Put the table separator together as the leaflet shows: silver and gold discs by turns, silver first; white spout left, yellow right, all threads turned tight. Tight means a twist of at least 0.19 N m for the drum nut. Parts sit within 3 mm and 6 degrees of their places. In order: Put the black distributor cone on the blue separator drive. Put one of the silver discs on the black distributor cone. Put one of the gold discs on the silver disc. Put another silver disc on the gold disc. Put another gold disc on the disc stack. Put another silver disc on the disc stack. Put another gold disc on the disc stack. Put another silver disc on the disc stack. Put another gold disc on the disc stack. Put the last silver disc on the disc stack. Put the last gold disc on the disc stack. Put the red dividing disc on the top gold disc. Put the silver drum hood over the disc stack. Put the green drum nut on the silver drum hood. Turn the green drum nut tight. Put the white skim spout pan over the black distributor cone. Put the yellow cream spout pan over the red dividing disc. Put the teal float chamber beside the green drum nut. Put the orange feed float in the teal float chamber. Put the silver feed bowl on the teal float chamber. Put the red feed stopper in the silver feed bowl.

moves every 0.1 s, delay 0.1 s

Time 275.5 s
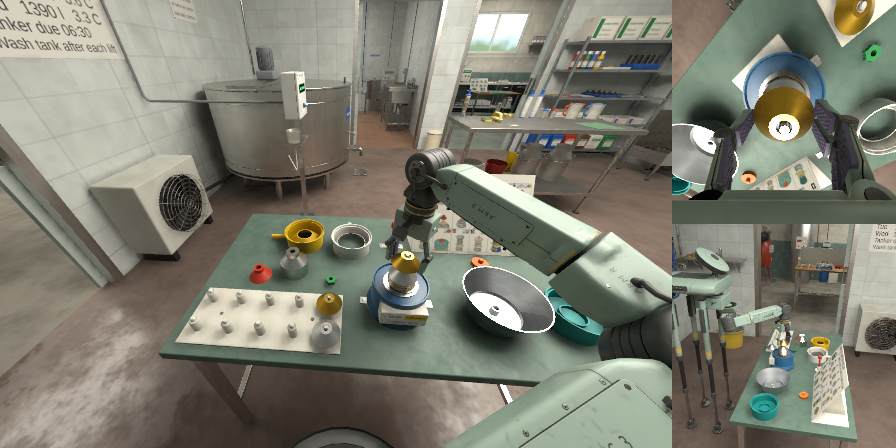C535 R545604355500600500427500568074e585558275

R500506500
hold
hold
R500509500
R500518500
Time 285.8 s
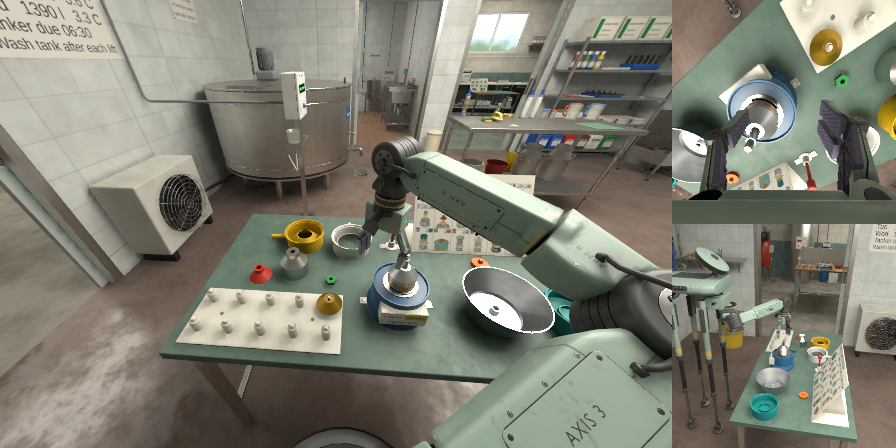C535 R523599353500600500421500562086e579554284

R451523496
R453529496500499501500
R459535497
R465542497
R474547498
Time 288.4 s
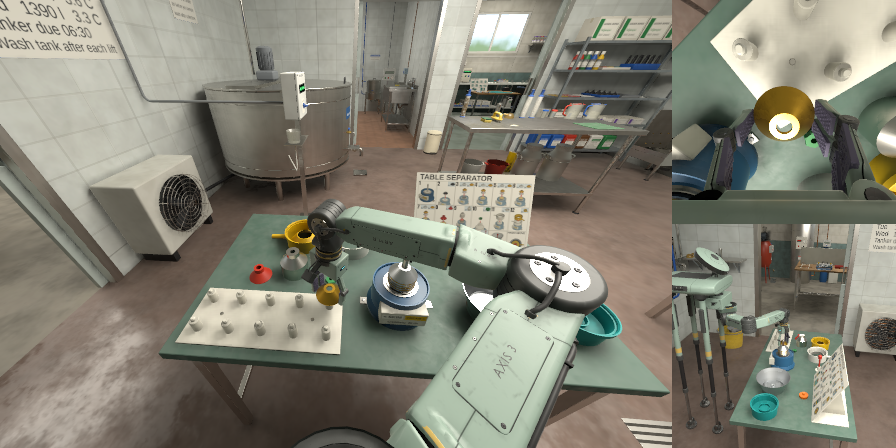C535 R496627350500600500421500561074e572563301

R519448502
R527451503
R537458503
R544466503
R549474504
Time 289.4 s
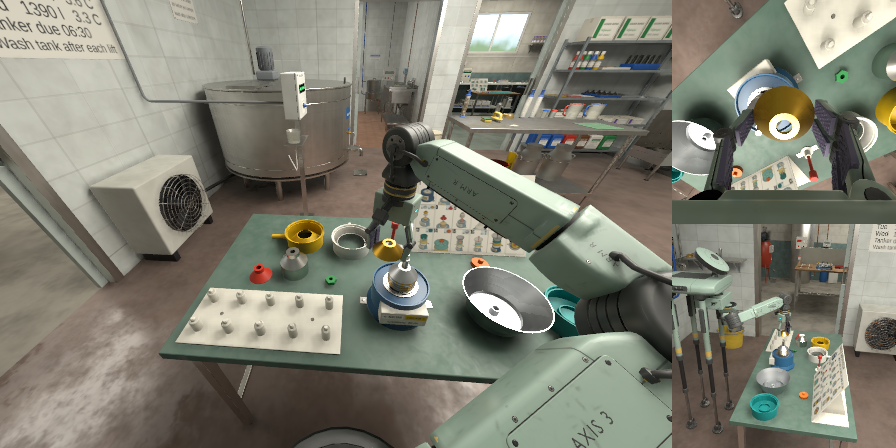C535 R537591354499600500421500562074e582554278

R522521502
R509522501
R501516500
hold
hold
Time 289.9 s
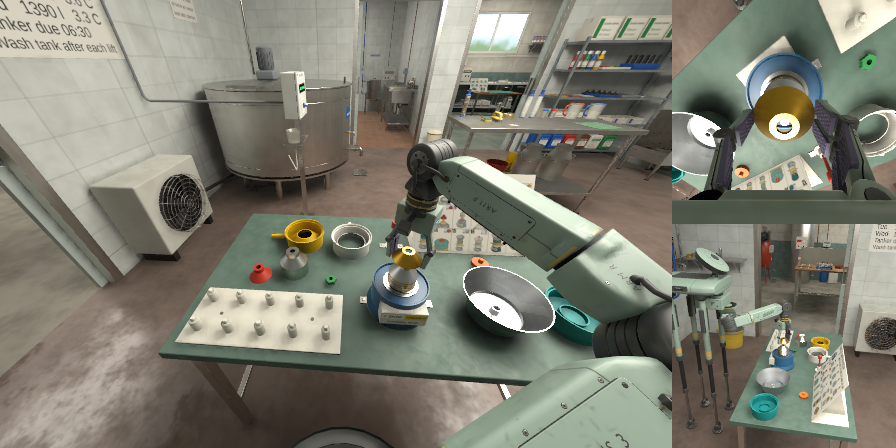C535 R545600355500600500421500562074e584558276

R500500500
hold
R500502500
R500504500
R500507500
R500510500
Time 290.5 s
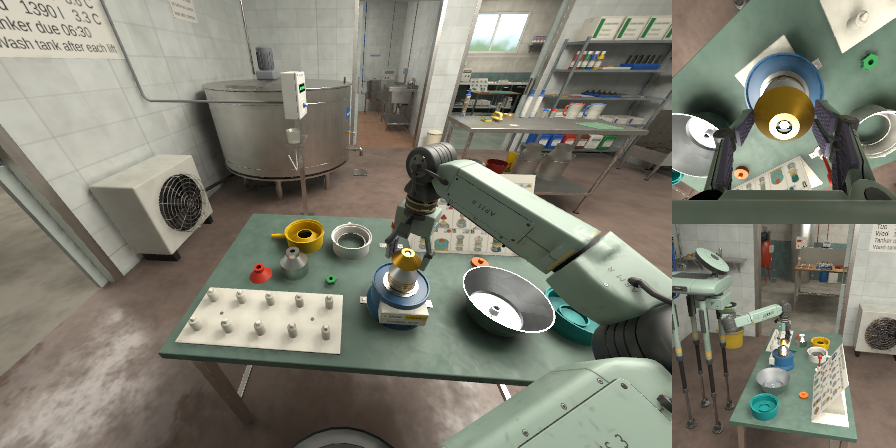C535 R545601355500600500421500562074e584559276

R500511500
R500511500
R500508500
hold
hold
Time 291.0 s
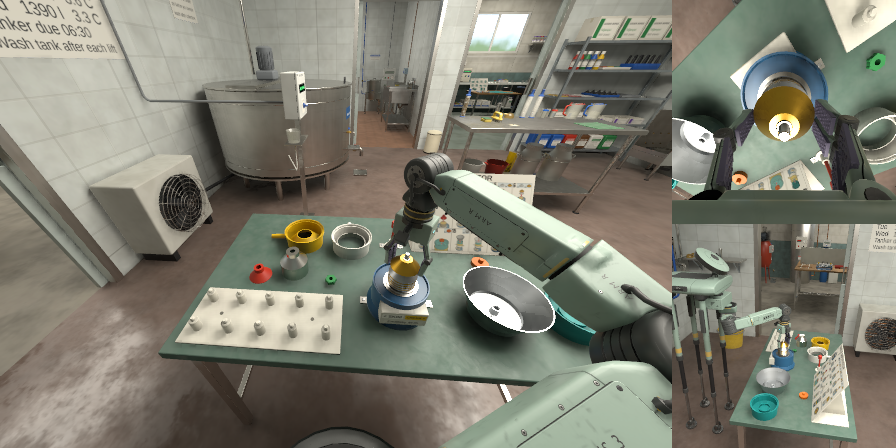C535 R545606355500600500421500562074e585561275

R500501500
R500507500
R500513500
R500514500
R500511500
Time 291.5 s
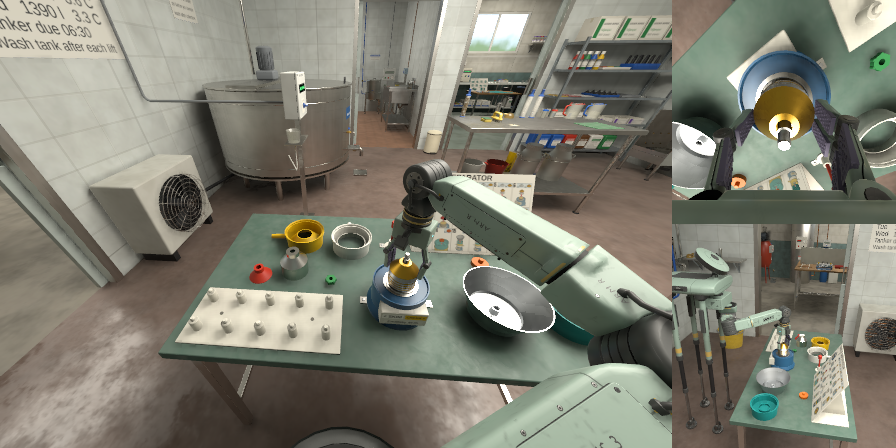C535 R545609355500600500421500562074e585562275

R500506500
hold
hold
R500500500500500500512
hold
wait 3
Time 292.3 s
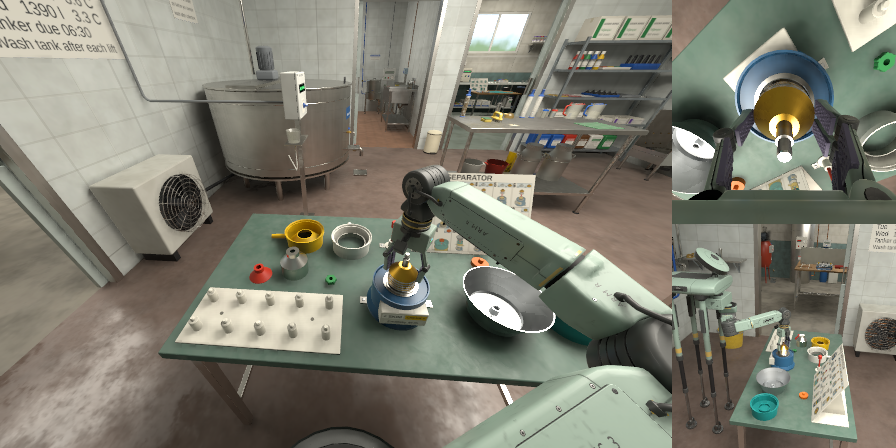C535 R545612355500600500421500562074e586564275

hold
hold
hold
R500493500
R500480500
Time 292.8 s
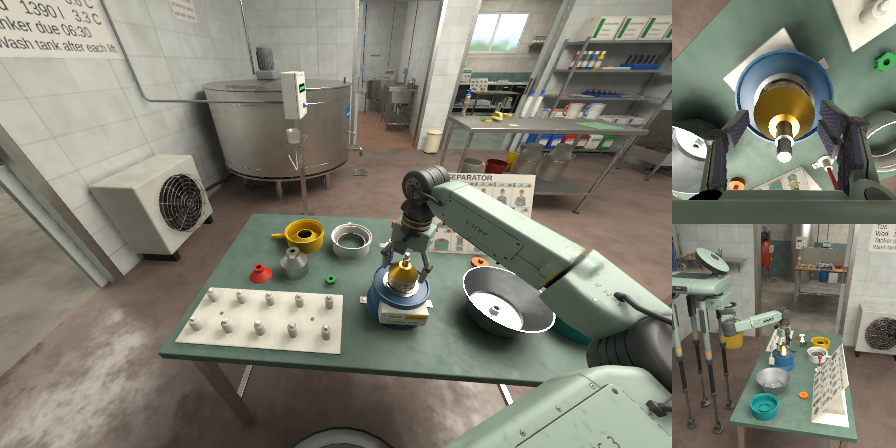C535 R545611355500600500421500562086e586564275

R497466500
R493455501
R483454505
R469461508
R457474511
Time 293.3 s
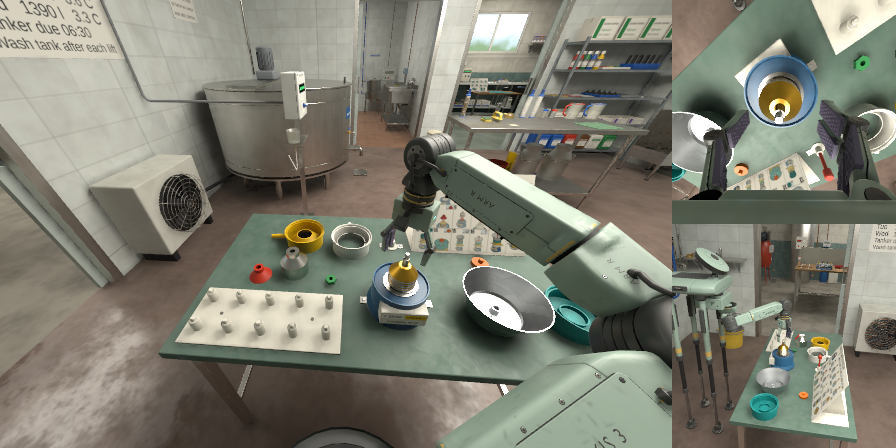C535 R540592356500600500421500562086e581553280

R451487512
R448498513
R447505513
R447510513
R449512513
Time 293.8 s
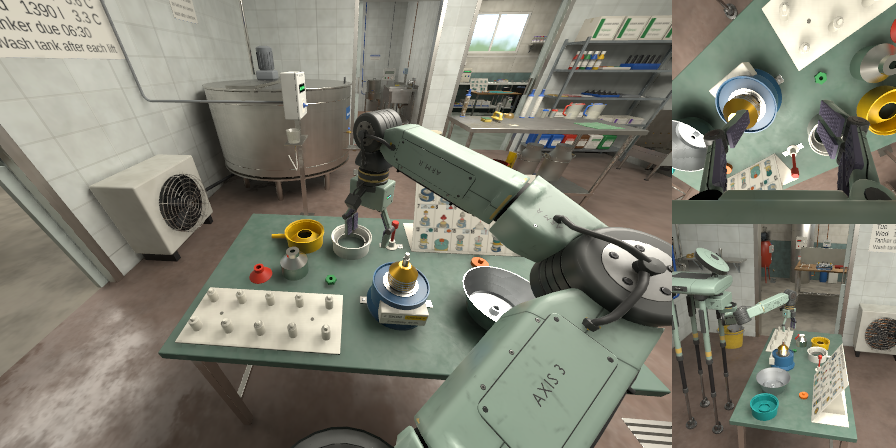C535 R517588361501600500421501562086e571549293

R448515513
R449517513e473500529
R450519512
R450520513
R450521513
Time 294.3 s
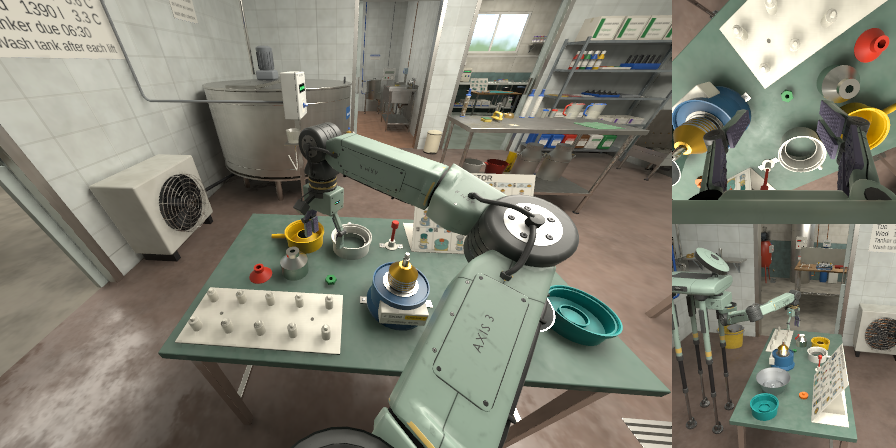C535 R487597368501600499421501562086e554549313

R450522512
R451522512501499501500
R453523512
R451524512
R453524512
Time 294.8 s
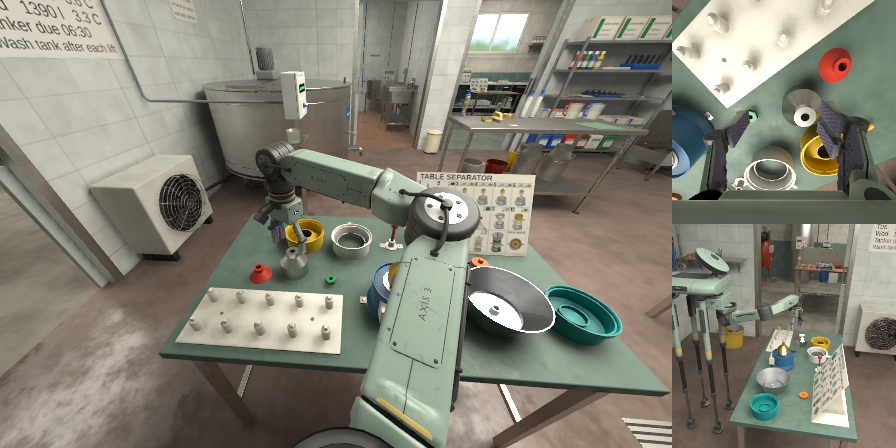C535 R461608374500600500421500561086e534555326

R452524512
R455524512
R460522510
R470517508
R481511506
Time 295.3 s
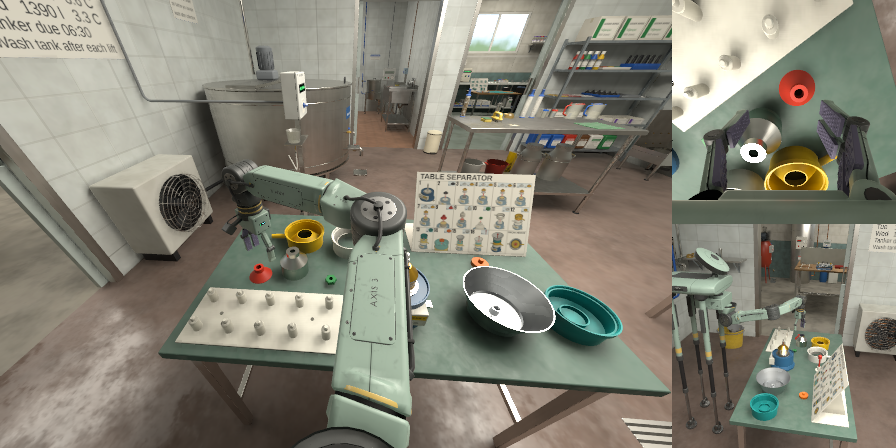C536 R440619379500600500421501561086e517560332

R492504503
hold
hold
hold
R500505500500500500466
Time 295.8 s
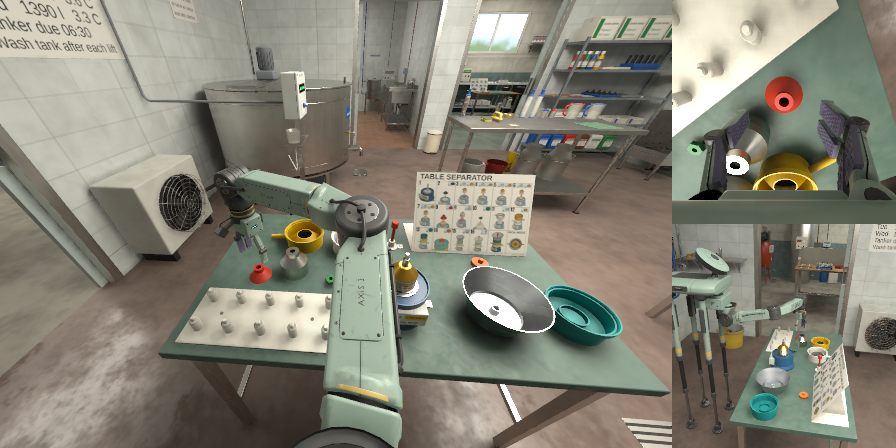C535 R435622381500600500421500561086e512562334

R500510500
R500513500
R500513500
R500516500
R500520500
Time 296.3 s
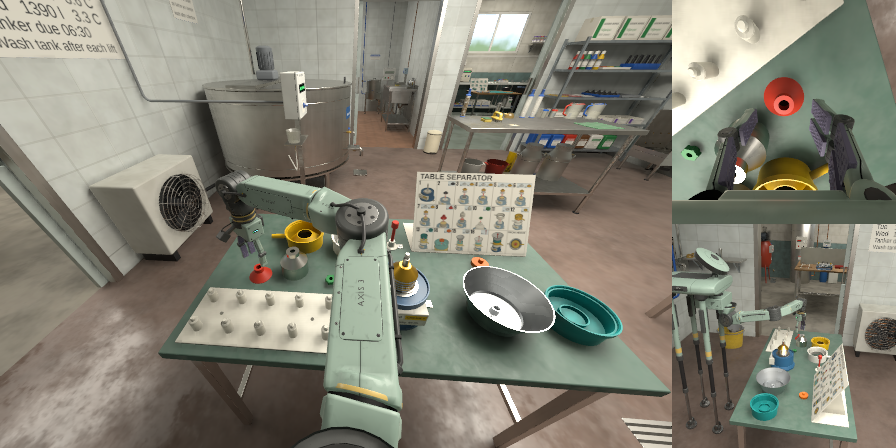C535 R435628381500600500421500561059e513566334

R500523500
R500523500
R500515499
R500505500
hold
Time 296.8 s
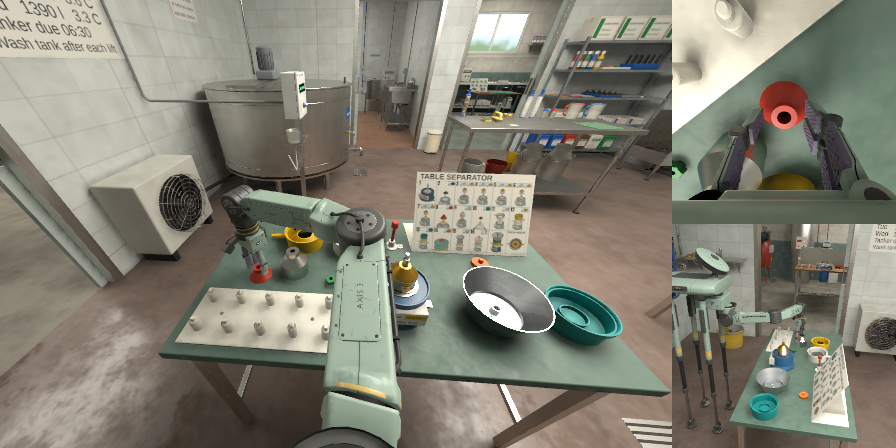C536 R435637381500600500421500561052e513570335

hold
R500500500500500500474
hold
hold
hold
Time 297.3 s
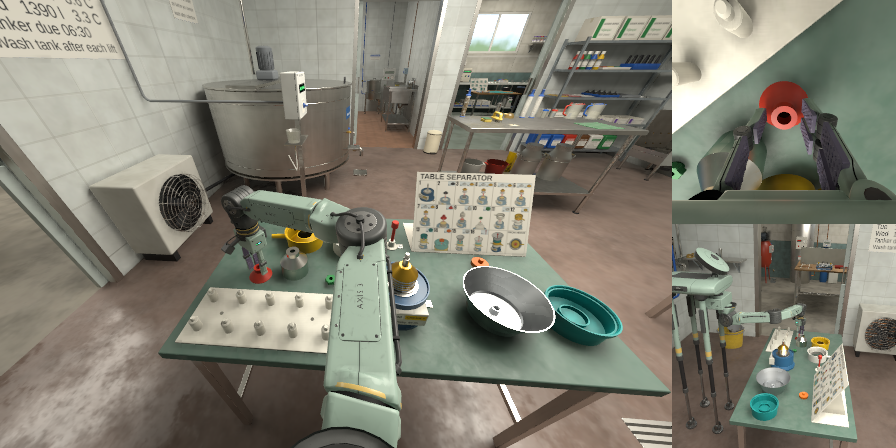C535 R435637381500600500421500561036e513570335

hold
R500500500500500500494
hold
hold
R500498500
R500487500
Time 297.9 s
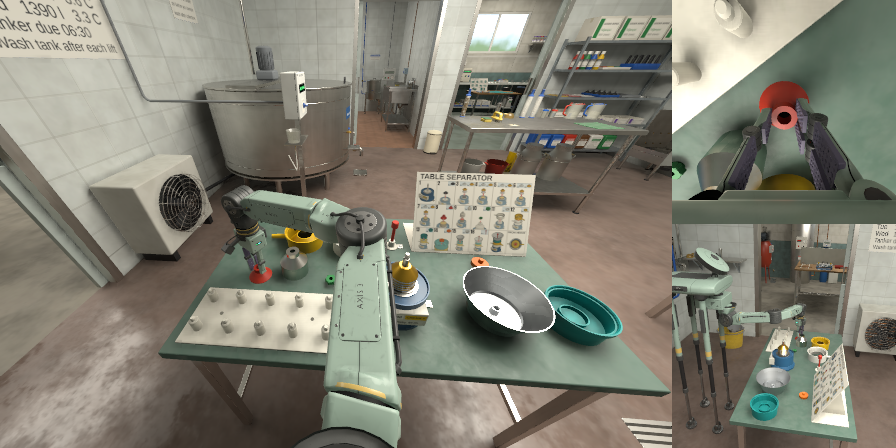C535 R435637381500600500421500561029e513570335

R502473500
R507460498
R513453496
R521453495
R528456493
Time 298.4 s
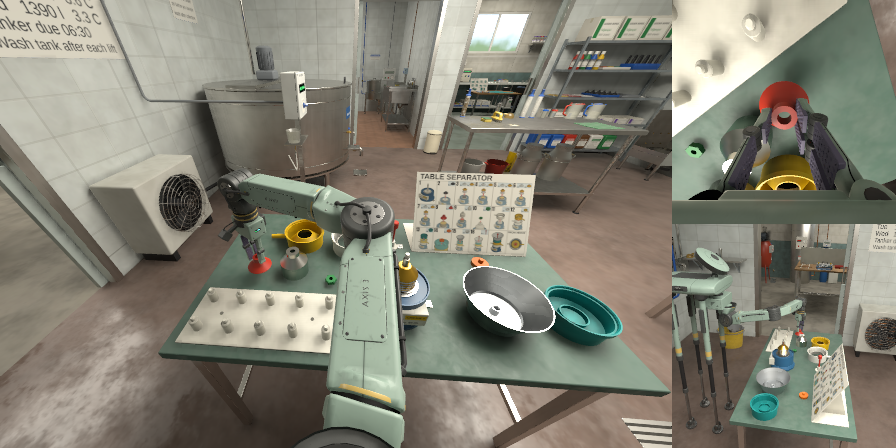C535 R438622380500600501421500561029e516562333

R535461491
R540465490
R544469489
R546475489
R549478488
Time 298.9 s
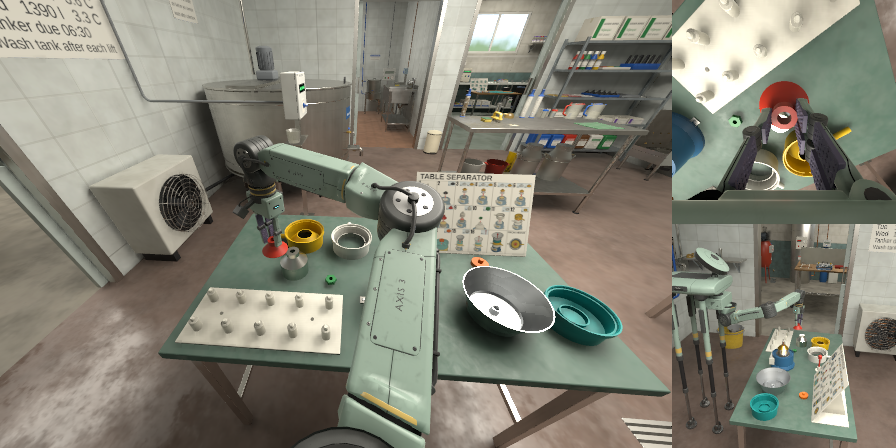C535 R459601375500600501421499561029e536550324

R550480488
R550483488e536490474
R551485487
R551487487
R552489487
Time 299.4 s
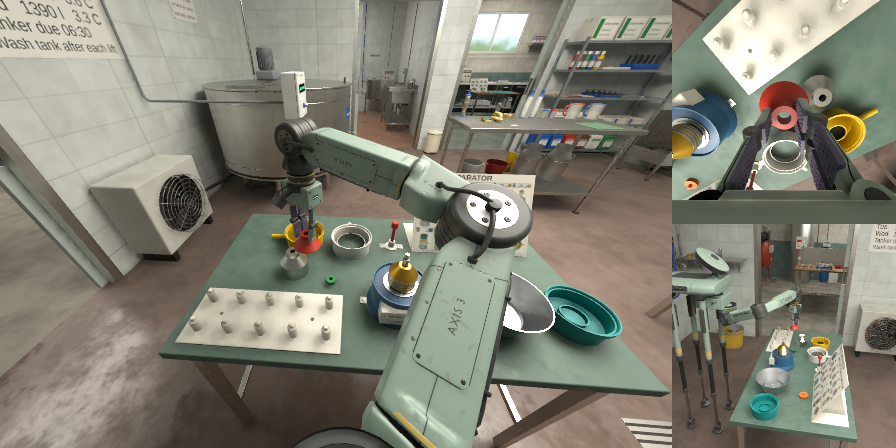C535 R485591369500600501421499561029e555547310

R552490487
R553490487
R552491488
R552492488
R552493487
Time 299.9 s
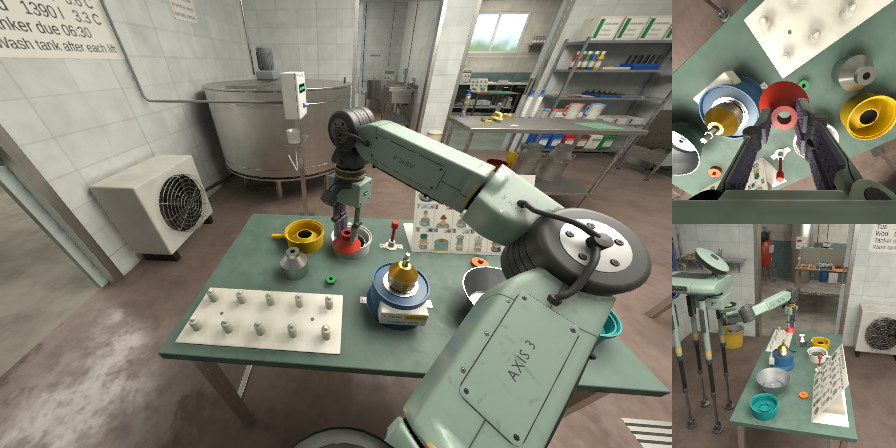C535 R513586362499600500421499561029e571548294

R552494487
R552496487
R551500487
R542507490e514507475
R531514492500501499500
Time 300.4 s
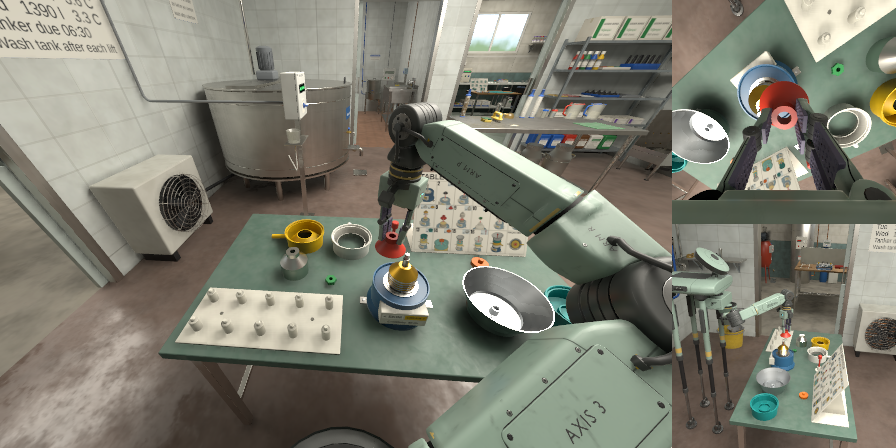C535 R539584356499600500421499561029e581552279

R515519496
R504519499
R500512501
hold
hold
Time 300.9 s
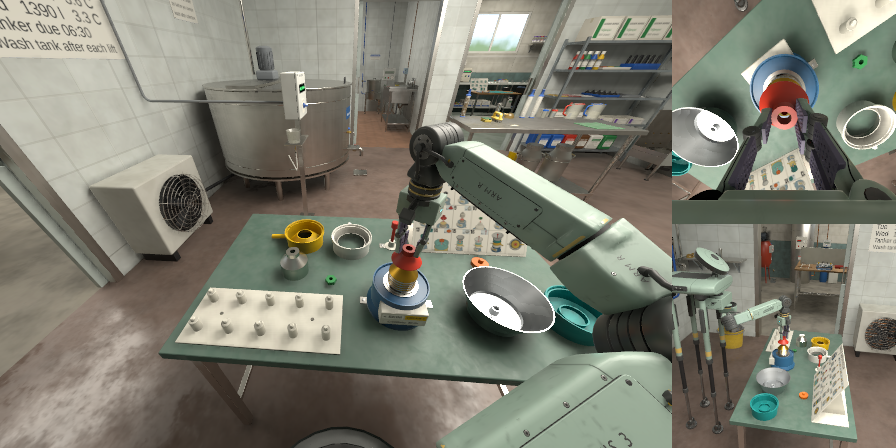C535 R545592355500600500421500562029e583555276

R500503500
R501506501
R501509500
R500510500
R500511500
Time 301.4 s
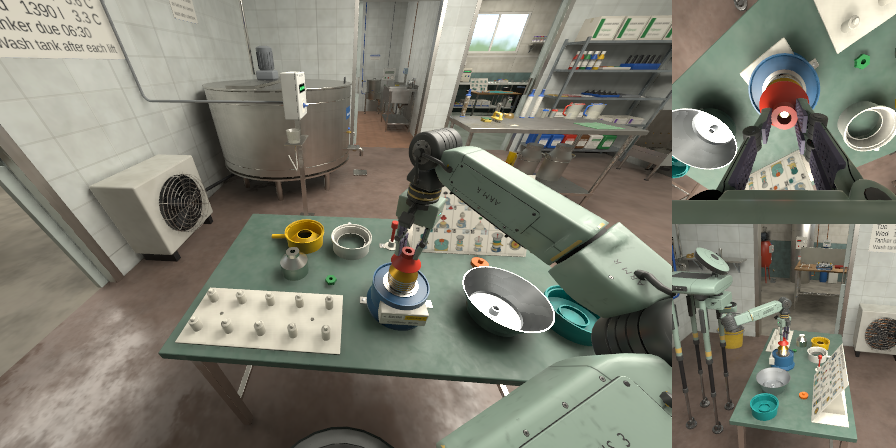C535 R545595355500600500421500562029e584557276

R500510500
R500506500
R500502500
hold
hold
R500506500
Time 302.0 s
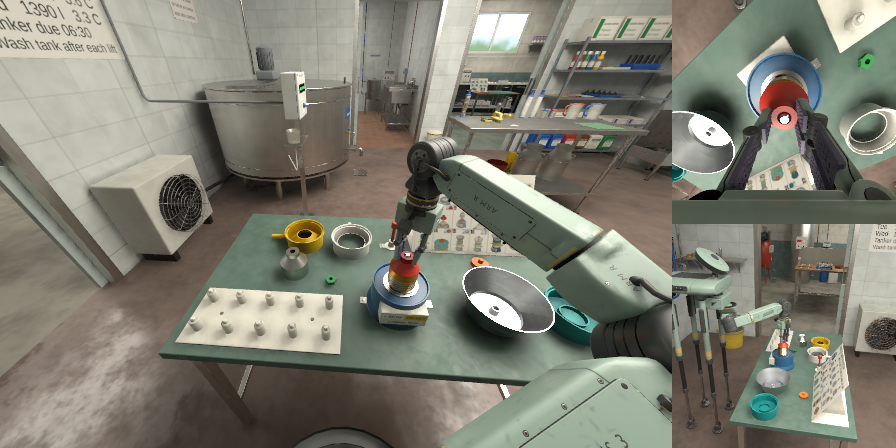C535 R545598355500600500421500562029e584558276

R500511500
R500512500
R500509500
hold
hold
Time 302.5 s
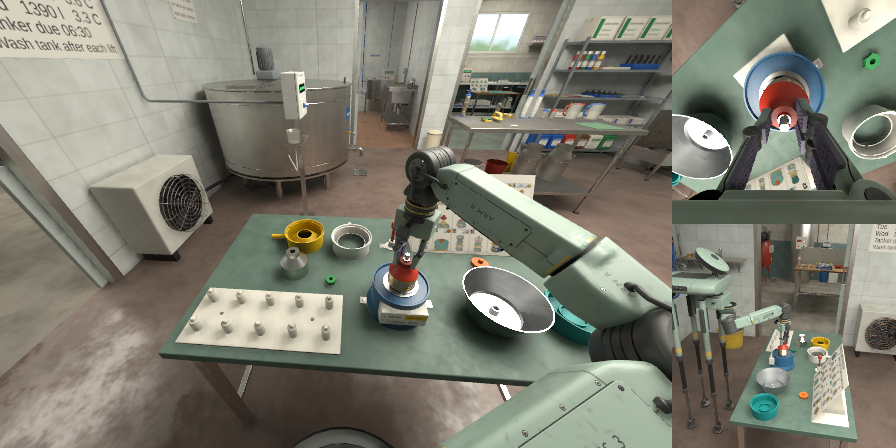C535 R545602355500600500422500562029e585560276

hold
R500500500500500500525
hold
hold
hold
hold
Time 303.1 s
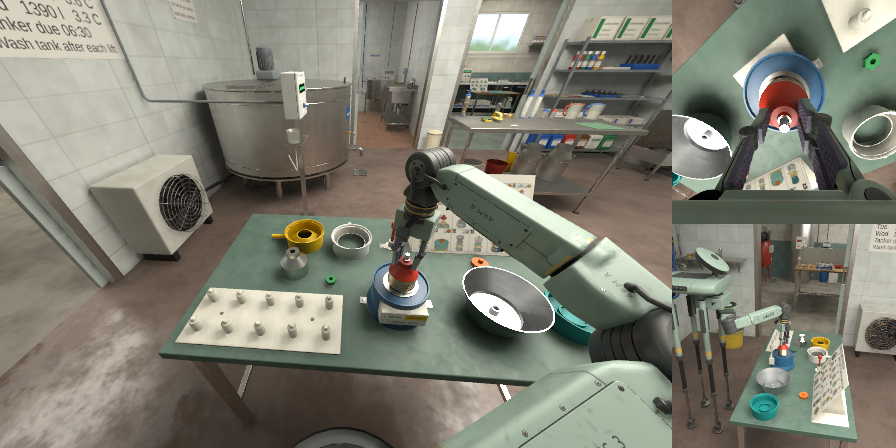C535 R545602355500600500422500562040e585561276

hold
R500495500
R500483500
R496469502
R487460505
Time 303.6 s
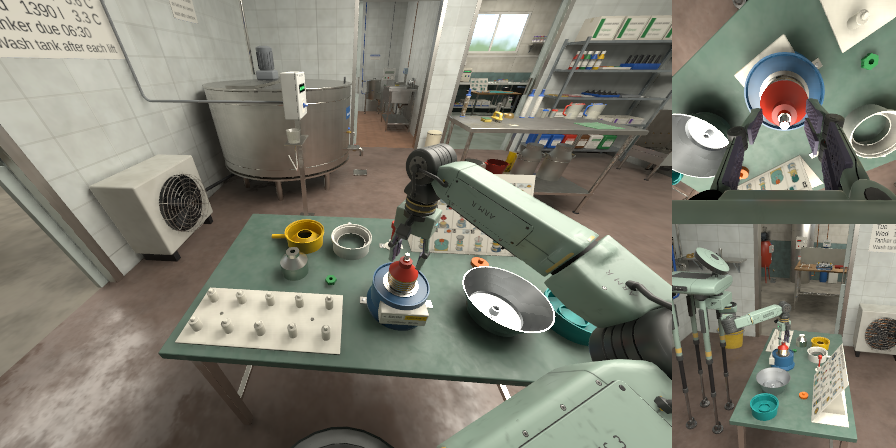C535 R545598355500600500422500562055e584557276

R475461510
R462473516
R453488519
R450500520
R448507521
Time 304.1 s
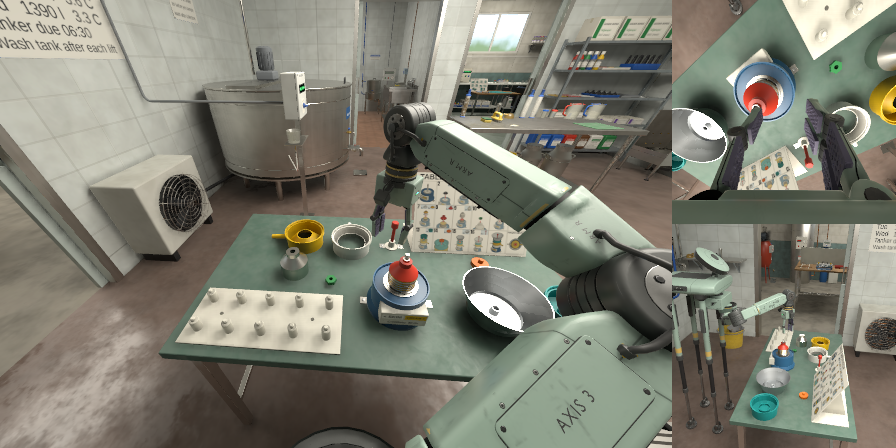C535 R528584361500600500422500562055e573549291

R449512521
R449515521
R452517520500499501500
R452519519
R451521519
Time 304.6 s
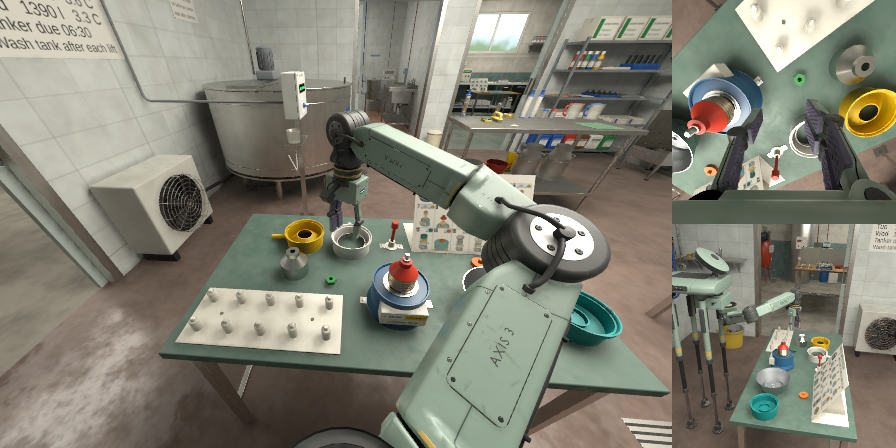C535 R501591372500600499421501561055e559550309

R453521519e469504527
R453522519
R453523519
R455523519
R459521517
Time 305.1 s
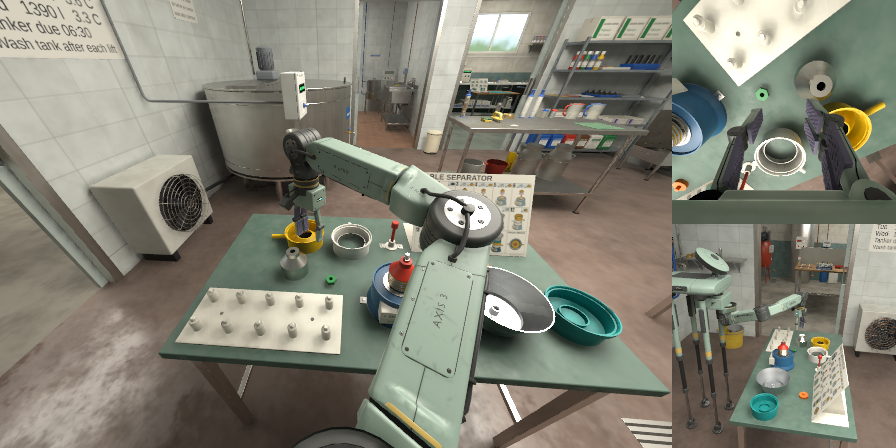C535 R476603382500600499421501561055e540554323

R468517512
R479512509
hold
R498501501
hold
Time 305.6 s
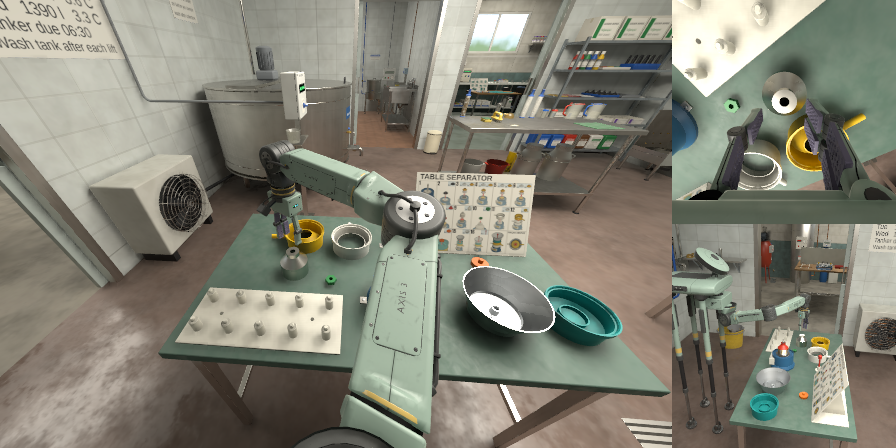C536 R464609386500600499421500561055e532557328

R500500500
R500504500500500500508
R500513500
R500522500
R501527500
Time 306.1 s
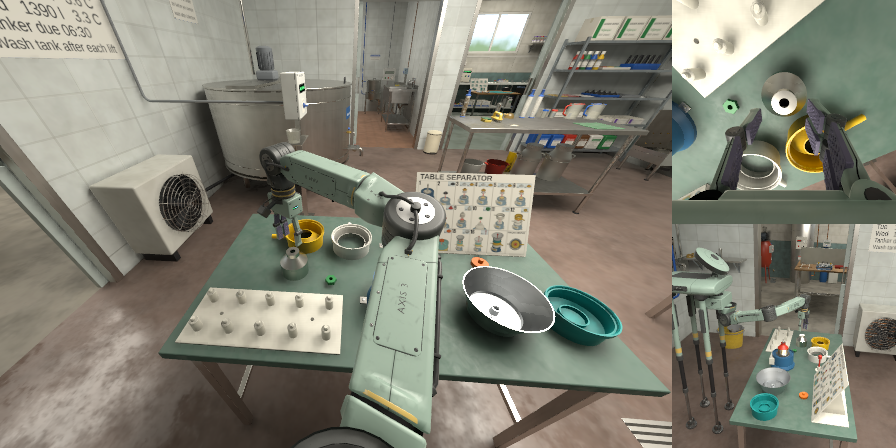C535 R464612386500600500421500561063e533559328

R501526500
R500524500
R500518500
hold
R500502500
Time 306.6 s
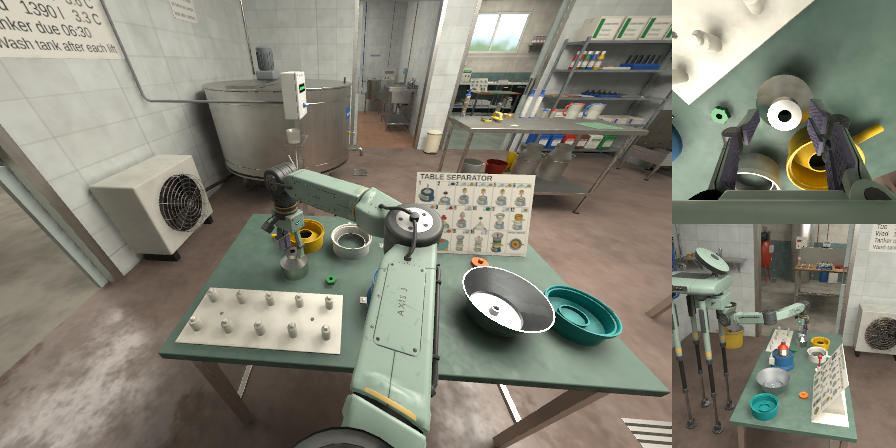C535 R464624386500600500421500561063e534564329

hold
hold
R500500500500500500473
hold
hold
hold
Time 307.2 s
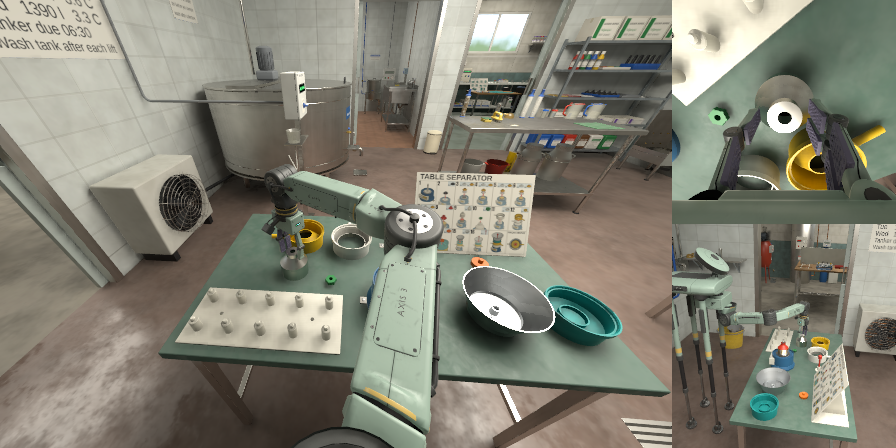C535 R464624386500600500421500561054e534564329

hold
hold
hold
hold
R500500500500500500490
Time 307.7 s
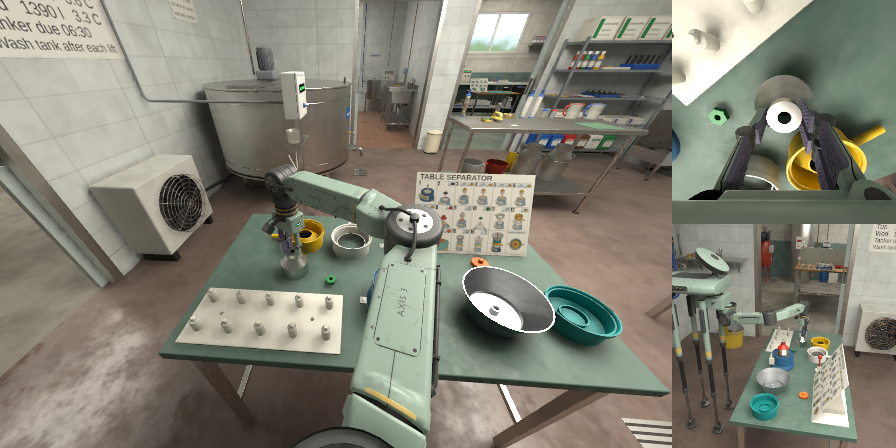C535 R464624386500600500421500561041e534564329

hold
R500494500
R502481499
R507467497
R518457492
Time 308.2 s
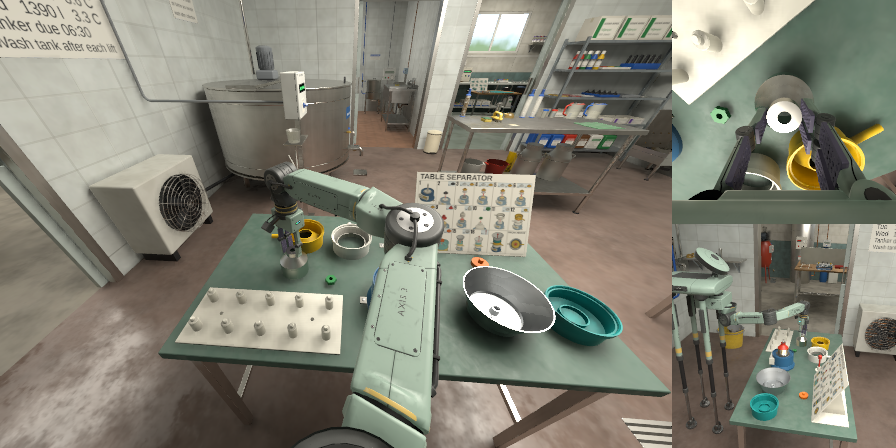C536 R465621386500600500421500561041e534563328

R529454488
R537458485
R542462484
R544466483
R545468482
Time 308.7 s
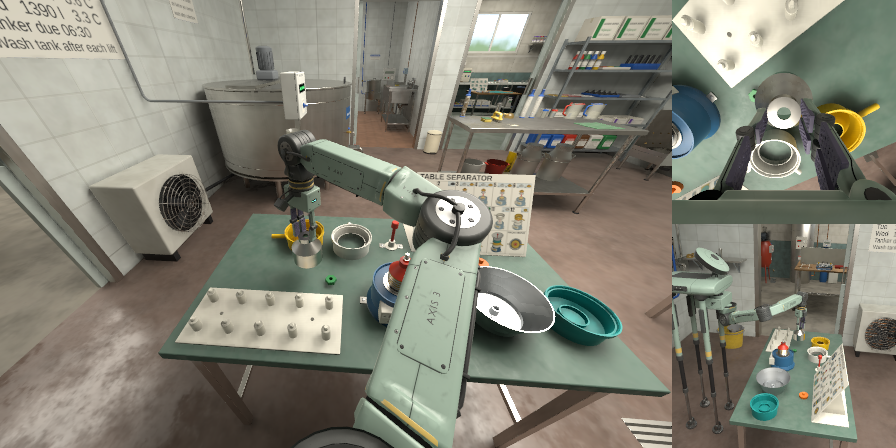C535 R482598379500600500421499561041e549551317

R546470481
R548471481
R548472481
R547473481
R549474480
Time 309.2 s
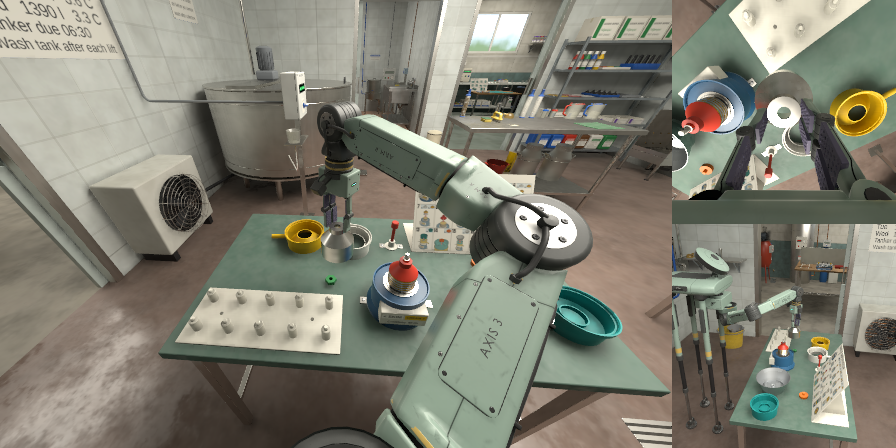C535 R507583370500600500421500561040e564546301

R549475480
R550476480
R549478480
R550481480e516496469
R546488482500501500500e514498472
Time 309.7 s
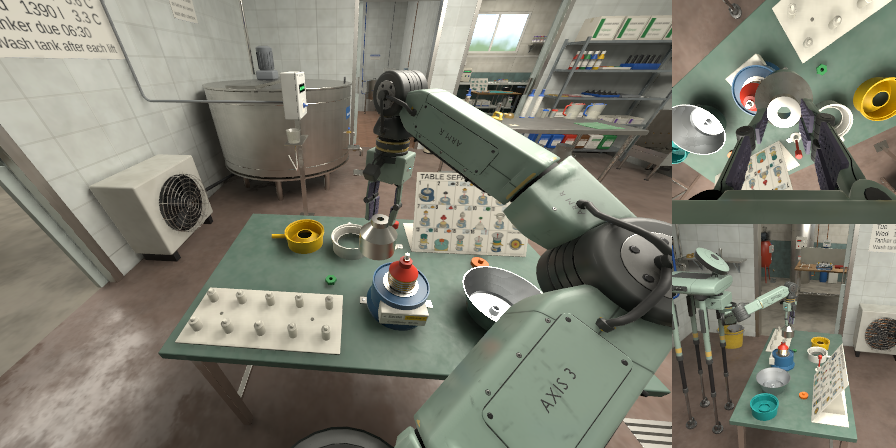C535 R530572361500600500421500561040e572544288

R534499487
R521506492
R509505496
hold
hold
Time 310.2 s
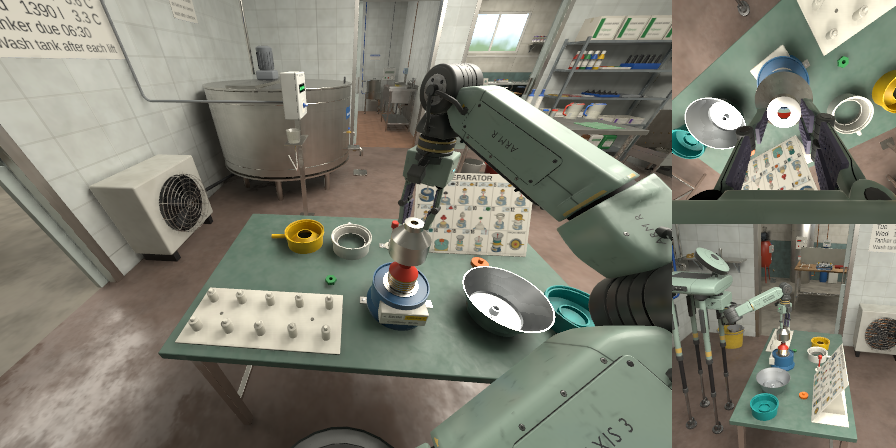C536 R545570355500600500422499562040e578546278

hold
R501508502
R502517503
R502525502
R501528501
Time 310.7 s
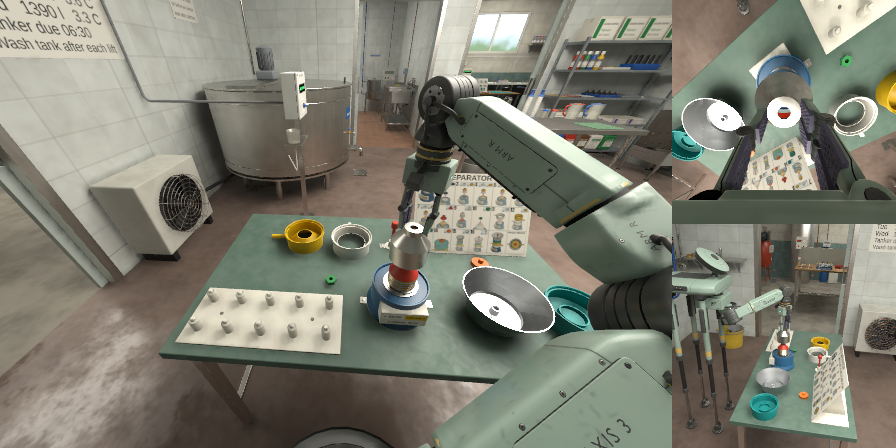C535 R546575355500600500422500562040e579547279

R501532500
R500534500
R500529500e504505494
R500520500e500493492
R500512500e500493494
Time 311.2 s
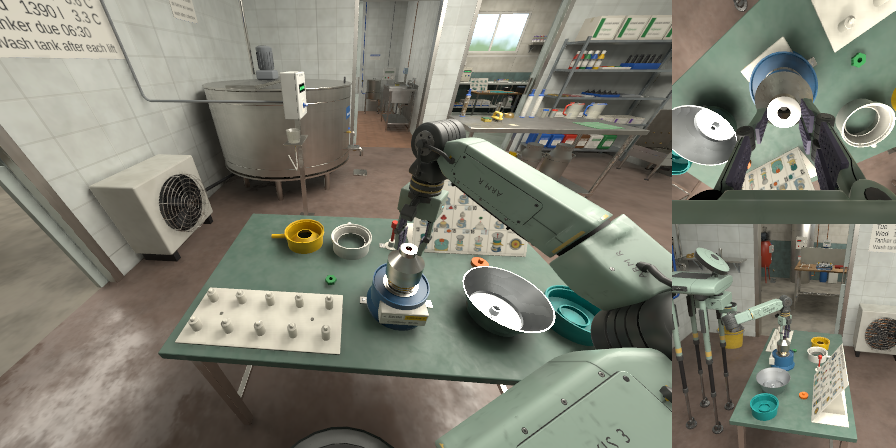C536 R546591356500600500422500562040e582554277

R500510500
R500510500
R500510499
R500509500
R500509500
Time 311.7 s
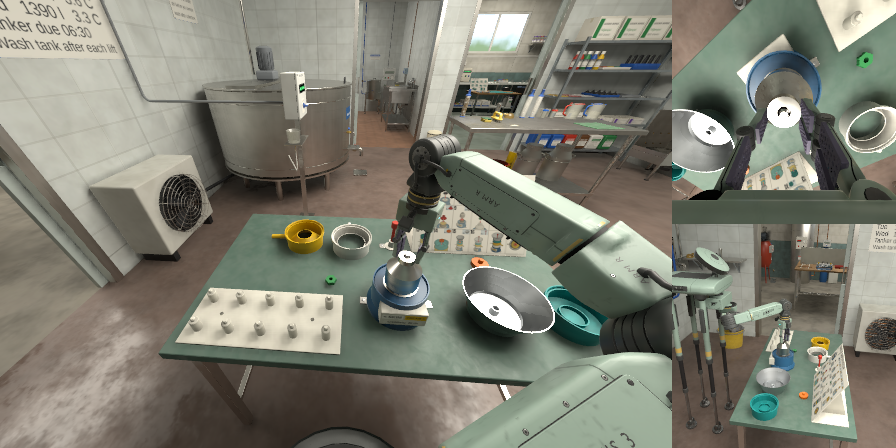C535 R546598355500600500422500562040e583554275

R500506500
hold
hold
R500501500500500500513
hold
hold
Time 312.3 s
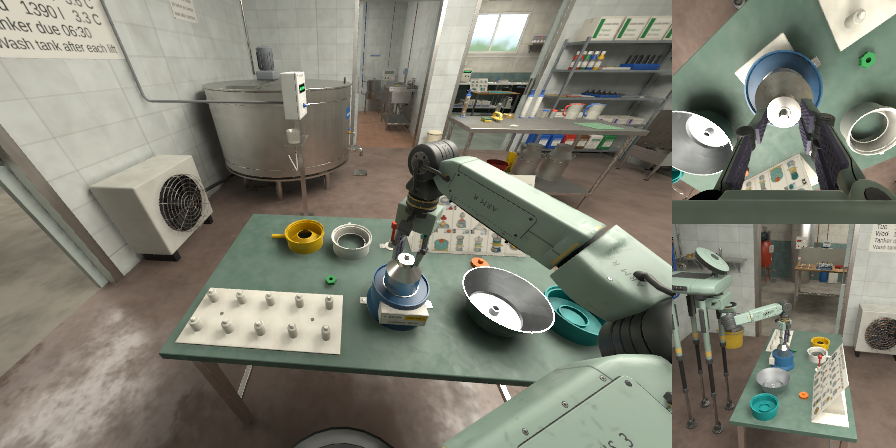C535 R546599356500600500422500562042e584556275

hold
hold
hold
R500493500
R499479500500499500500
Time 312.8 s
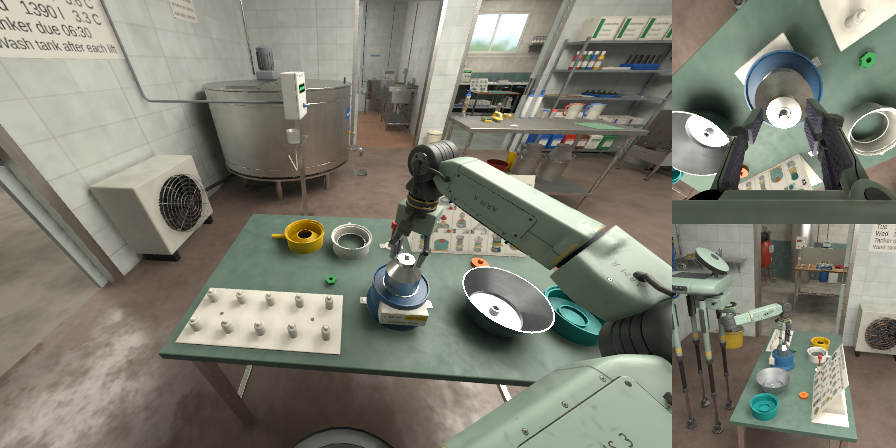C535 R546600356500600500422500562054e584556275

R487472505500496500500
R468477512500490500500
R453488518500485499500
R447498520500482499500
R446506520500482500500
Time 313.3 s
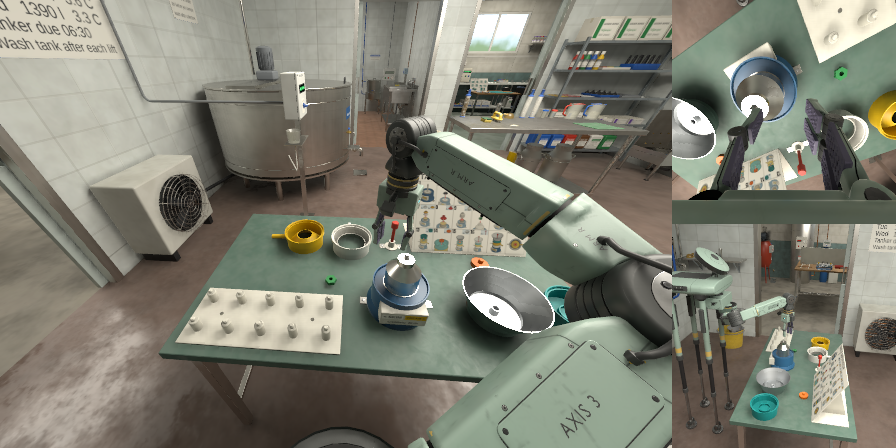C535 R532590361500600500413500549054e578551283

R447512519500483501500
R450519519500484500500
R452527518500484500500
R460536515500487500500
R468544512501489501500
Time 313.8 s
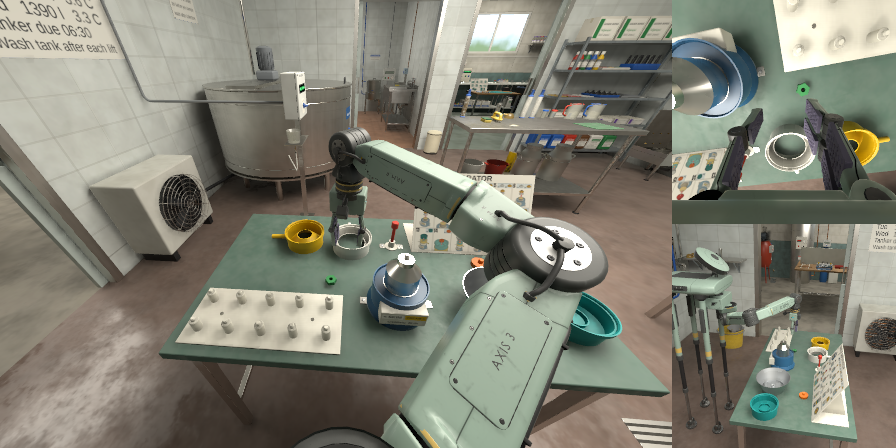C535 R504602371501600499402501519054e564556306

R477550509501492501500
R484553506501495501500
R491549503500497500500
R496537501
R499524500
